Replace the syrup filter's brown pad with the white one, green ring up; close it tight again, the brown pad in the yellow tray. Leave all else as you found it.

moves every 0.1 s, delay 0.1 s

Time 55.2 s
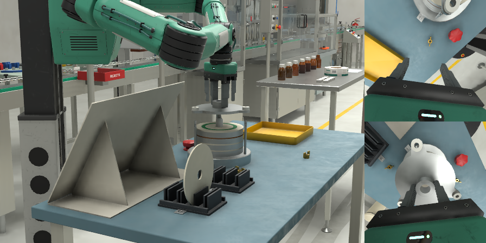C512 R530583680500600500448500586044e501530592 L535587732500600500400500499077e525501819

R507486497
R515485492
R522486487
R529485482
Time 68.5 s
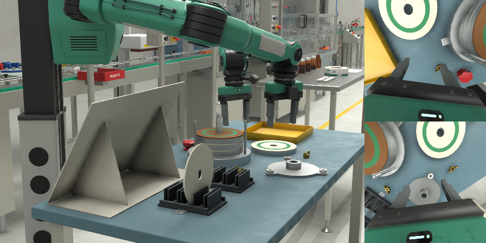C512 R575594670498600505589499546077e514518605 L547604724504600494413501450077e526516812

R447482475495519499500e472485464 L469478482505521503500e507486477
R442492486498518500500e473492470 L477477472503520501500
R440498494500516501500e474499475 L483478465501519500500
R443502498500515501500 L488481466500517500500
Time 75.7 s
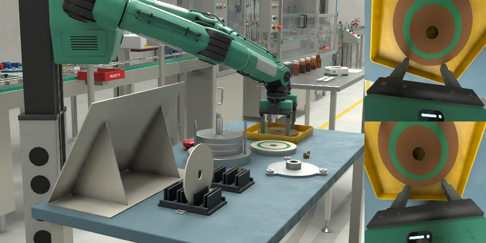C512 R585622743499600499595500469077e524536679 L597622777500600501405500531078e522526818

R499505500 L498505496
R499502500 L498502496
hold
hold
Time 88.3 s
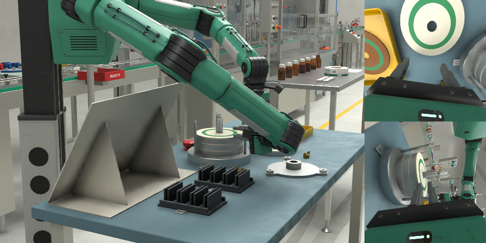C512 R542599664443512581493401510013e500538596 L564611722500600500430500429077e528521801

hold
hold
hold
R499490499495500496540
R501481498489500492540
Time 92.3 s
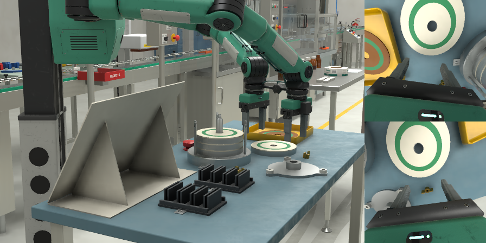C512 R593612693500600500570500571077e530508642 L564611722500600500430500429077e528521801

R498513498509500508500 L499513501491500491500
R498520498511500510500 L498520501489500489500
R499524498508500508500 L498523500491500492500e493516513
R497521501505500505500 L499521499494500495500e496513503
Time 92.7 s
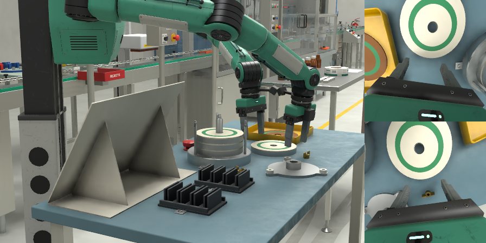C512 R593619692488599512570500571077e529521644 L563618722512599489430500429077e525526808

R495514503 L501515498
R494507504 L503507495
R493502505 L504501494
R492499505 L505499495
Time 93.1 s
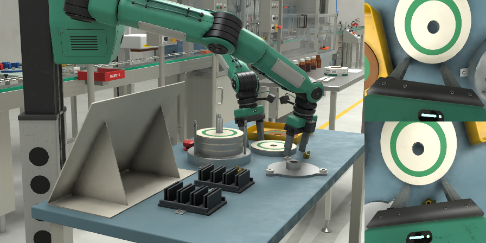C512 R591625693485598515570500571077e528525645 L565624721515598485430500429077e525529806

R493498506 L505499495
R493499506 L504499495
hold
hold
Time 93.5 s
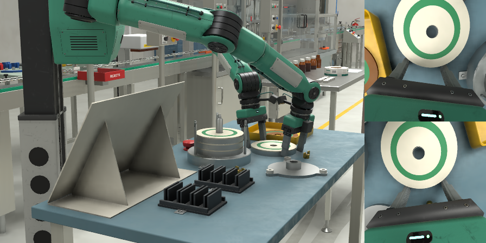C512 R590625694487598514571500570078e528524644 L566624720514598486430500429078e525529805

R493495505 L503495496499500498500
R492490504501500502500 L503490496499501498500
R488482502501502501500 L501481495499503498500
R482475499502505501500 L497472494498506498500
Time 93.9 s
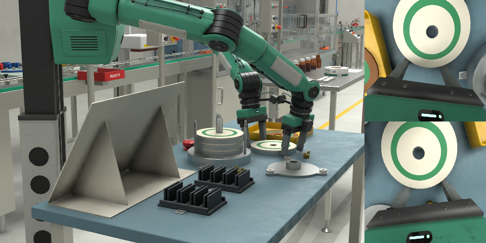C512 R590623694487598513572500569078e529522643 L566624720513598486429500430079e526529805

R477465496502508501500 L494463492498509498500
R473458493502510502500 L492456491498511498500e504476506
R471454493502512502500 L492451490498513498500e504473506
R470453492502513502500 L491450489498514498500e503473506
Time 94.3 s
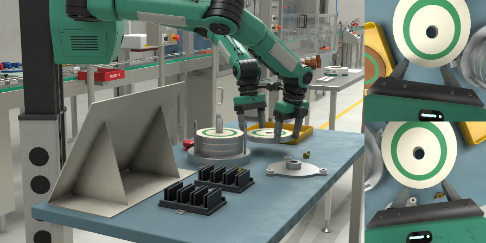C512 R582608689490598515582500557078e526504625 L562608718511598485419500442079e527518809

R468453492502513502500 L489451487498514498500
R465455491502513501500e482463468 L486454485498515499500
R460463489502514501500e480469469 L482461482497515499500
R457471488503514502500e476484464 L478468480497515498500
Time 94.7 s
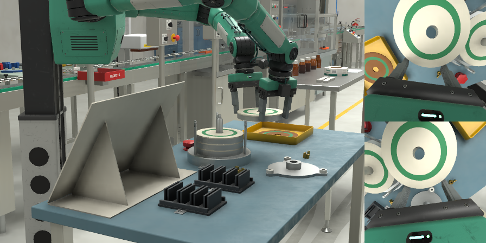C512 R571592682493598517591499541078e520490613 L557592716507598484409500458079e528510810

R456479488503513502500e474497462 L475477478497514498500
R456485487503512501500e472507461 L473484476497513499500
R455491487503511501500e472507465 L471490475497512499500
R455495488502511501500e473504470 L470493474497512499500
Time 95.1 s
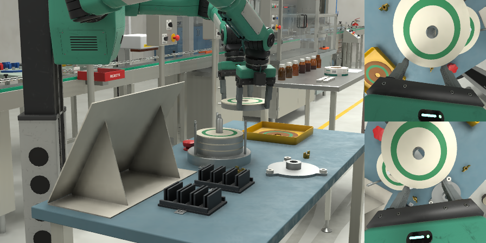C512 R553583674497598518598499521078e508485596 L546583709504598483402500478079e529505807

R457496490502510501500e473511472 L471495475496511499500
R461497492503509501500e472514472 L473496477496510499500
R470500496504507501500 L479499480496508500500
R480504500503505501500e488513489 L485503484496506500500
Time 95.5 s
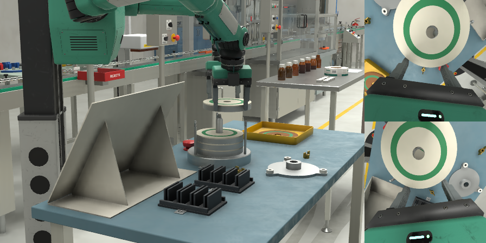C512 R536583665500598518600499505079e495488582 L535583701501598482400500494079e530505801

R490509505e495519494 L492507489
R496511508 L496510492
R498511509 L498511493
R498510509 L497510493
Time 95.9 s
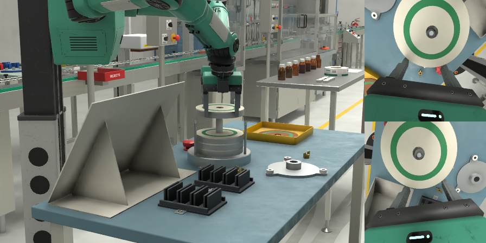C512 R530588663500598518600500500079e491494579 L531587699500598482400499499079e530508798

R498510509 L497509493
R498510509 L498508493
R499511509 L498510493
R499511509e503512501 L498511493
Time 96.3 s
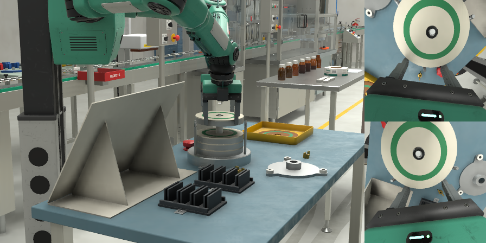C512 R530594663500598518600500500079e493497579 L531594699500598482400499499079e530512797

R499512509e501518500 L498511493e499508498
R499512509 L498511493
R499509509 L498509493
R499505509 L498505493
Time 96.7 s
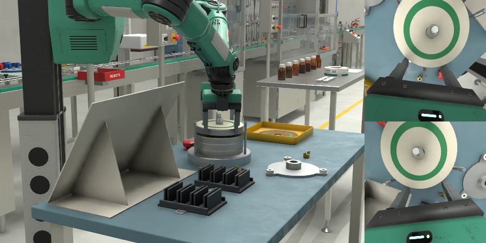C512 R530601663499598518600501500079e493503580 L531601699499598482400499499079e530516796

R499502509
hold
L498501494
hold
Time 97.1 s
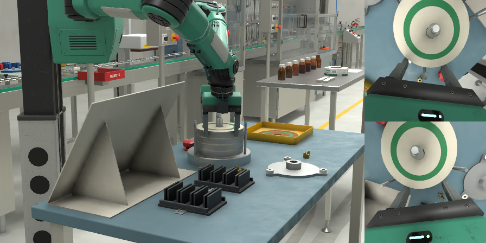C512 R530602663500598518600500500079e493503580 L531602699500598481400500499080e530517796

R499502508
R499501503 L498500499
R499499498 L498499504
R498494495 L499493507
R498487493 L499486509
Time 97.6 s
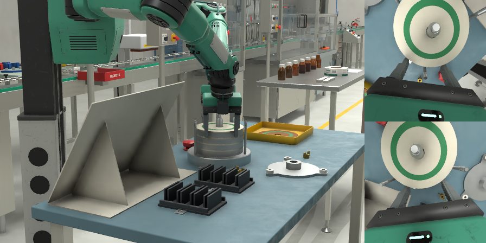C512 R530602662500598520600500501077e492504579 L531602699500598480400500499077e529517798

R501477496 L498479508
R507471498500497500500 L499477509
R520477496497482499500 L500491517503499500500e500488509
R533488494495467499500e523490517 L501509527506498500500
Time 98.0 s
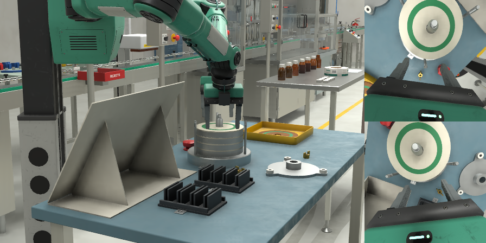C512 R532594660500598521600500502077e488501576 L531594702500598479400500499077e529513803

R542496493495461499500e530494524 L503524539508497500500
R545498492495459498500e529497524 L502532547508497500500
R545498491495459497500e526500524 L500533548508497500500
R545499491495459495500e525502524 L500530544508498500500
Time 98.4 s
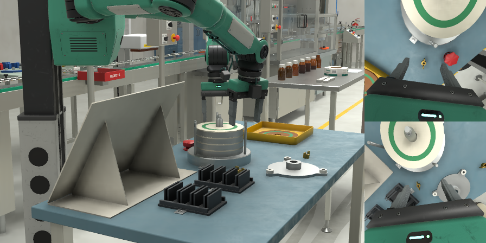C512 R550591656492599511583500555077e499498585 L532603718501599490400500495077e528513810

R543501491496459494500e522504523 L499524534507498501500
R542503492497459494500 L501513522505499500500
R537511493498459495500 L499508511
R533516494499458495500 L500500503
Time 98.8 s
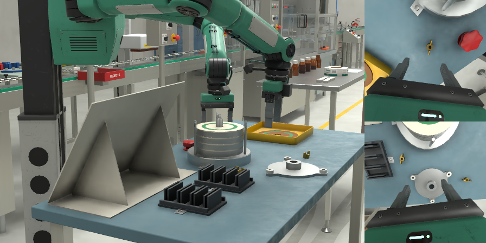C512 R569592652495600502535500594077e508499594 L533614733500600500400500493077e526516815

R525528495499456496500
R518535497500456498500
R511532499500464499500e509520516
R504524499500476499500
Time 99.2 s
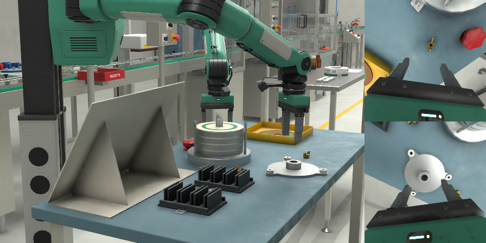C512 R582603650499600500469500595077e514507601 L533614734500600500400500493077e525516816

R500512500500488499500
hold
hold
L499499501
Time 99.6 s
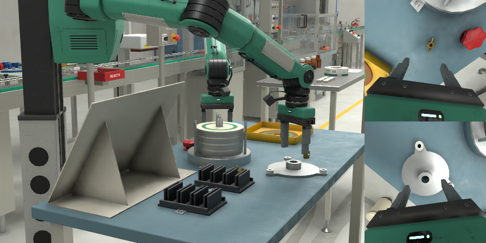C512 R583610650500600500449500586077e515511604 L533614734500600500400500493077e525516815

R499501501500500499487
R499506501
R498512500
R498518500500501500500
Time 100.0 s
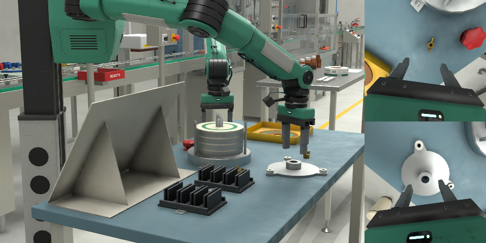C512 R583611650500600500449500586064e515511604 L533614734500600500400500493077e525516815

R498521500
R498519501
R499513500
R499506500
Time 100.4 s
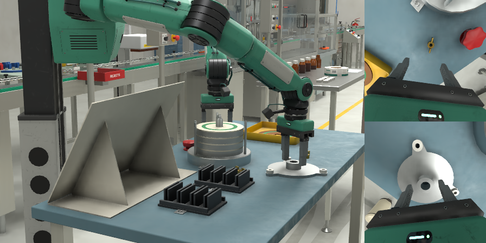C512 R583620650500600500449500586064e515517606 L533614734500600500400500493077e525516815

R499501501
hold
hold
R499498500500500500460
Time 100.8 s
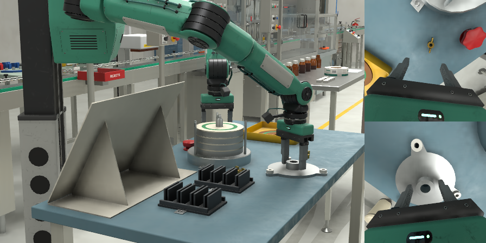C512 R583622650500600500449500586064e516518607 L533614734500600500400500493077e525516815

R499498500500500500460
R499499501500500500460
R499499501499500500460
R499499501499500500490
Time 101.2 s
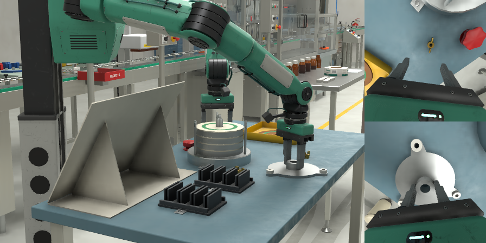C512 R583622650500600500449500586044e516518607 L533614734500600500400500493077e525516815

R499499501500500500490
R499499501500500500490
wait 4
R499492501
R498483501
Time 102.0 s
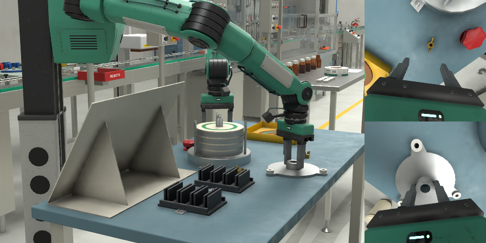C512 R583622650500600500449500586044e516518607 L533614734500600500400500493077e525516815

R499470501
R499460502
R497448502
R497443503e496471490
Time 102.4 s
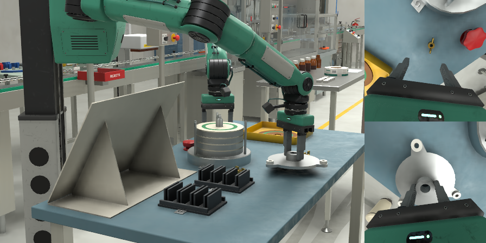C512 R583613650499600500449500586044e515513604 L533614734500600500400500493077e525516815

R498444502e496470492
R497447503
R495447505
R490452507
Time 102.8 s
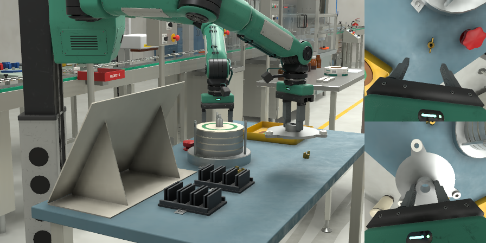C512 R582591650500600500449500586044e512500599 L533614734500600500400500493077e525516815

R484460510
R478468514
R470477519
R464485523
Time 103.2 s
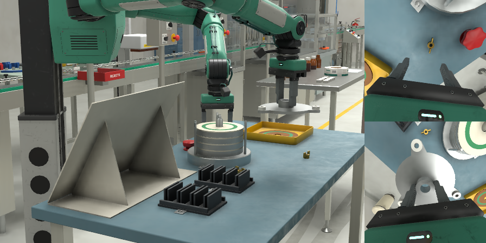C512 R574575655500600500450500586044e507491594 L533614734500600500400500493077e525516815

R459491526e497493498
R458495526e498495499
R457499526e500497501
R457503526e502500502
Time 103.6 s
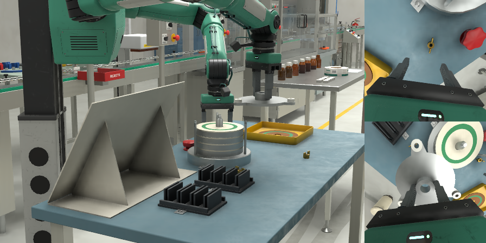C512 R556574665500600500450500586044e506489592 L533614734500600500400500493077e525516816

R459507525e505503505
R461509524e507504507
R466508521e507503507
R471507517500499500500e507503508
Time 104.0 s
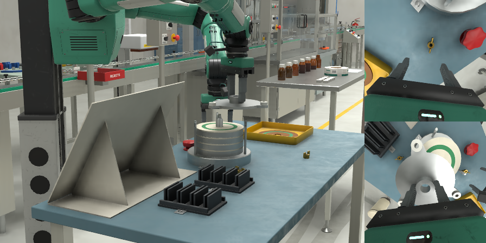C512 R541578674500600500450500586044e507491594 L533614734500600500400500493077e525516816

R478505513
R484502510
R491499505
R496497502
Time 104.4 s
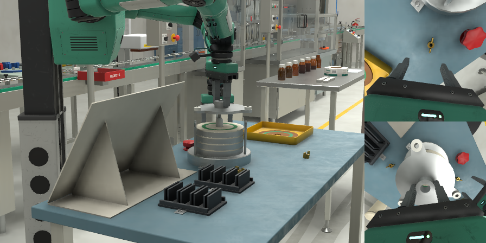C512 R531582680500600500449500586044e510492597 L533614734500600500400500493077e525516816

hold
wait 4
R498495502
hold
hold
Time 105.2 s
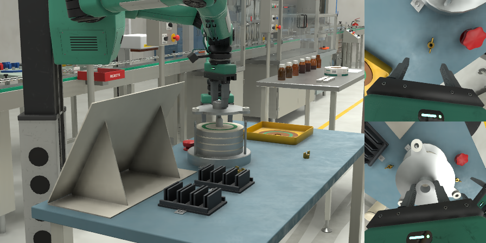C512 R530583681500600500449500586044e510493597 L533614734500600500400500493077e525516816

hold
R499500500
R498506499
R498508500
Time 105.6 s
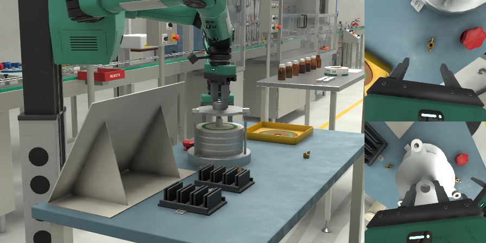C512 R530584681500600500449500586044e510493597 L533614734500600500400500493077e525516816

R498507501
R499505501
R498502501
R498499501
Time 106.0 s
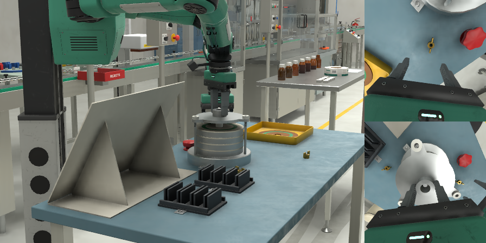C512 R530589680500600500449500586044e511496598 L533614734500600500400500493077e525516816

hold
hold
hold
R499500501
R499505500
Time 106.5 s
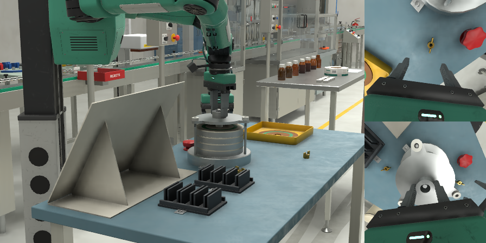C512 R530590680500600500449500586044e511497598 L533614734500600500400500493077e525516816

R499506500
R498505501e503501504
R498504501
R498502501
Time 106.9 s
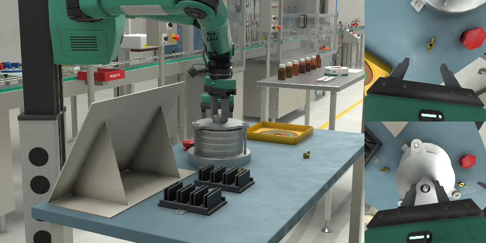C512 R530595680500600500449500586044e512499599 L533614734500600500400500493077e525516816

hold
hold
R498503501500500500520 L499499501500499500460
L499499501500499500460
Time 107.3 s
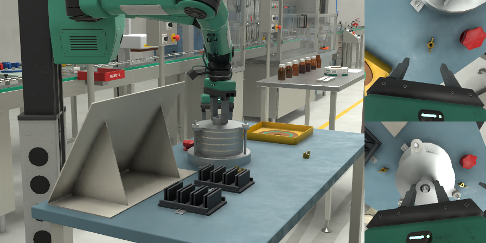C512 R530595680500600500449500586045e512500599 L533614734500600500400500493077e525516816

L499499500500500500463
hold
hold
R499499500 L499499501
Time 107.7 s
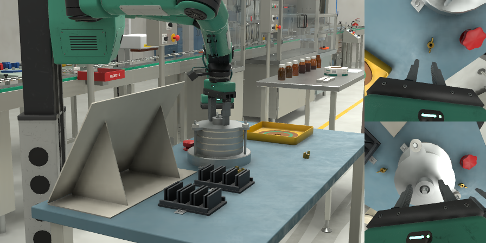C512 R530596681500600500449500586064e512500599 L533614734500600500400500492030e525516815

R499497500
R499490500 L499499500
R500481501 L499499498
R507475501500499500500 L499499497
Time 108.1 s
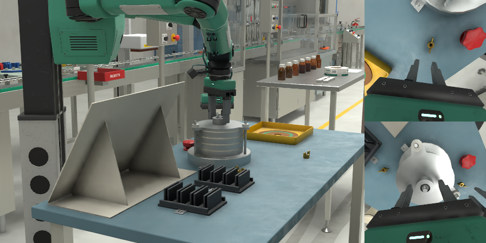C512 R530592680500600500449500586064e511498598 L533614733500600500400500492030e525516815

R516474502500498500500 L498499496
R532483503500496500500 L498499495
R546493503500494500500e511497515 L499499495
R555498504500493500500e515501521 L499500495
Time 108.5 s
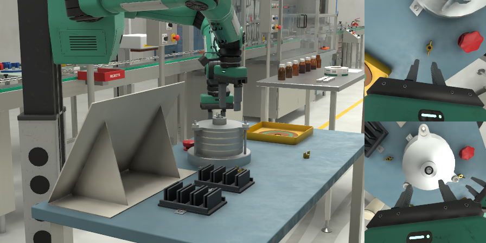C512 R544585681500600500444500583064e513494601 L532614731500600500400500492030e526516813

R558500504500493500500e516504524 L498500494
R558505504500493499500 L497500493
R557509504500493499500 L498498493
R553518503499493499500 L498498493
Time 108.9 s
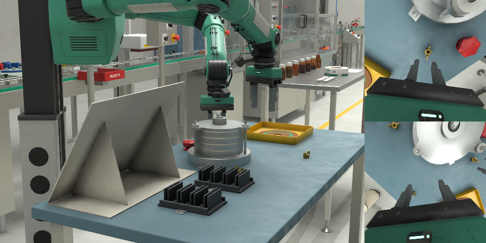C512 R567587683499600500436499577064e519496609 L532615728500600500400500492030e527517811

R547528503499493499500 L498499494
R542535503500493499500 L498499495
R537540502500493499500 L498499495
R532539502500493499500 L498500496
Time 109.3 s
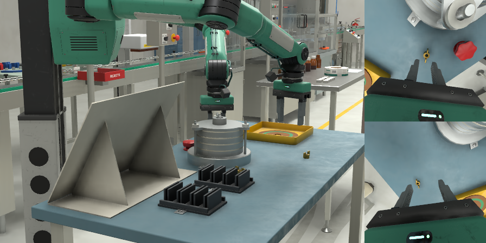C512 R588600684499600500428499570064e525507623 L532614726500600500400500492030e527518809

R527535502500494499500 L498499496
R519526501500496498500 L498499497
R512517501500498498500 L499499498
R505508500
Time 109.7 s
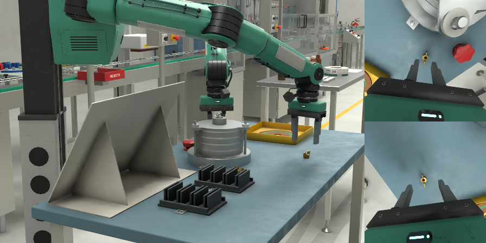C512 R600613685499600500423499564064e528520637 L532615724500600500400500492030e527518807

hold
hold
hold
R499506500499500500466 L499506500
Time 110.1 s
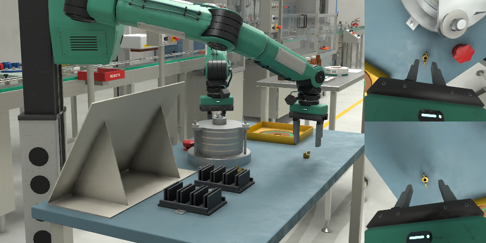C512 R601615685500600500423500564064e528522639 L532614724500600500400500492030e528518807

R498513500 L499514499500499500500
R498516500 L498516499
R498513499 L499513500
R498507500 L499507500
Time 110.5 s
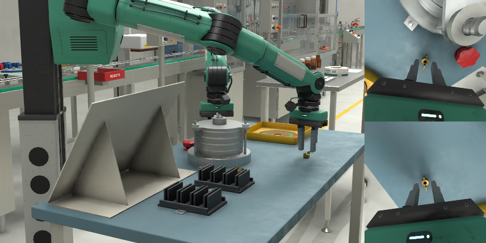C512 R600621685500600500423500564030e527526642 L532621724500600500400500491030e527523805

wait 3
R498499500
hold
hold
L499500500
hold
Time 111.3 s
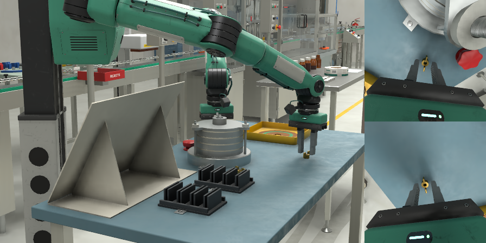C512 R600622685500600500423500564030e527527642 L532621724500600500400500491030e527523805

hold
L499499500
hold
R499498500500501500470 L499499500500500500470
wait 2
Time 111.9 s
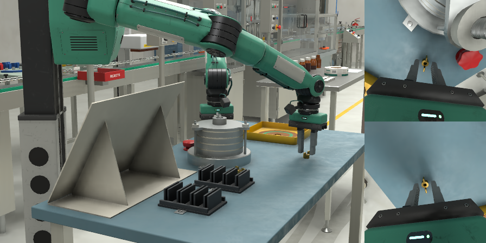C512 R601622685500600500423500564024e527527642 L532622723500600500400500491022e527523805

R498499500
hold
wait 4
R498499499
hold
